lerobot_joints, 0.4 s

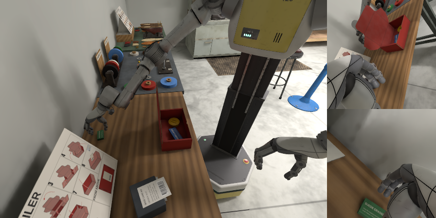R joints 27 42 -38 56 21 -41 64, 692 -554 53, 3 2 -100, 82 -57 1, 57, tips 13 14 134, 25 88 136, 7 87 135, -12 88 131. L joints 12 37 -14 126 63 -83 -48, 518 218 243, 26 1 -96, -6 100 0, 59, tips 12 -13 134, 25 -88 135, 7 -88 136, -12 -89 131. Torso joints 924. Base. Camera 925 111 715, -59 -48 -65, -62 79 -2
{"right_j1.pos": 27.3, "right_j2.pos": 42.4, "right_j3.pos": -37.8, "right_j4.pos": 55.7, "right_j5.pos": 20.8, "right_j6.pos": -41.0, "right_j7.pos": 63.8, "right_grip.pos": 55, "right_thumb_x.pos": 12.6, "right_thumb_y.pos": 14.0, "right_thumb_z.pos": 134.0, "right_index_x.pos": 25.0, "right_index_y.pos": 87.6, "right_index_z.pos": 135.9, "right_middle_x.pos": 6.7, "right_middle_y.pos": 87.2, "right_middle_z.pos": 135.4, "right_ring_x.pos": -11.6, "right_ring_y.pos": 87.9, "right_ring_z.pos": 131.3, "left_j1.pos": 12.3, "left_j2.pos": 37.1, "left_j3.pos": -14.5, "left_j4.pos": 126.2, "left_j5.pos": 63.3, "left_j6.pos": -83.4, "left_j7.pos": -47.8, "left_grip.pos": 57, "left_thumb_x.pos": 12.4, "left_thumb_y.pos": -12.8, "left_thumb_z.pos": 134.0, "left_index_x.pos": 25.3, "left_index_y.pos": -88.3, "left_index_z.pos": 135.3, "left_middle_x.pos": 6.6, "left_middle_y.pos": -88.4, "left_middle_z.pos": 135.5, "left_ring_x.pos": -11.6, "left_ring_y.pos": -89.0, "left_ring_z.pos": 131.1, "t1.pos": 924.4, "forward.pos": 0.0, "left.pos": 0.0, "turn_left.pos": 0.0}

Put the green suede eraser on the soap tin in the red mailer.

{"right_j1.pos": 29.6, "right_j2.pos": 37.6, "right_j3.pos": -39.0, "right_j4.pos": 44.4, "right_j5.pos": 20.0, "right_j6.pos": -34.1, "right_j7.pos": 62.7, "right_grip.pos": 48, "right_thumb_x.pos": 12.8, "right_thumb_y.pos": 17.4, "right_thumb_z.pos": 134.0, "right_index_x.pos": 25.0, "right_index_y.pos": 84.3, "right_index_z.pos": 135.9, "right_middle_x.pos": 6.7, "right_middle_y.pos": 83.4, "right_middle_z.pos": 134.9, "right_ring_x.pos": -11.6, "right_ring_y.pos": 85.4, "right_ring_z.pos": 131.3, "left_j1.pos": 12.2, "left_j2.pos": 37.1, "left_j3.pos": -14.5, "left_j4.pos": 126.3, "left_j5.pos": 63.3, "left_j6.pos": -83.4, "left_j7.pos": -47.8, "left_grip.pos": 57, "left_thumb_x.pos": 12.0, "left_thumb_y.pos": -13.1, "left_thumb_z.pos": 133.9, "left_index_x.pos": 25.3, "left_index_y.pos": -88.5, "left_index_z.pos": 135.4, "left_middle_x.pos": 6.6, "left_middle_y.pos": -88.2, "left_middle_z.pos": 135.6, "left_ring_x.pos": -11.5, "left_ring_y.pos": -89.2, "left_ring_z.pos": 131.1, "t1.pos": 924.4, "forward.pos": 0.0, "left.pos": 0.1, "turn_left.pos": 0.0}
